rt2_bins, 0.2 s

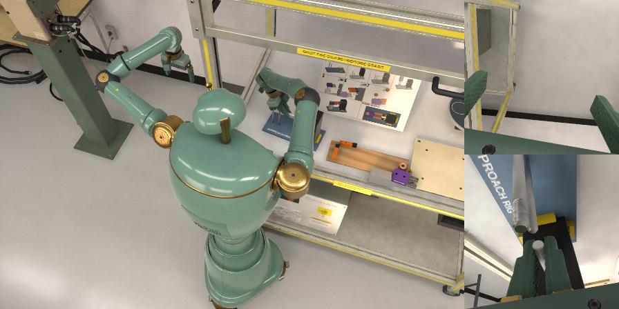R 483 -49 106, -1 -50 -87, 100 -2 0, 8. L 351 397 289, 0 0 -100, 0 100 0, 110. Base. Camera -585 -421 1539, 45 29 -84, 45 -89 -7

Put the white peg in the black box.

0 128 126 128 128 128 128 255 128 128 128 128 128 128 0 128 128 128
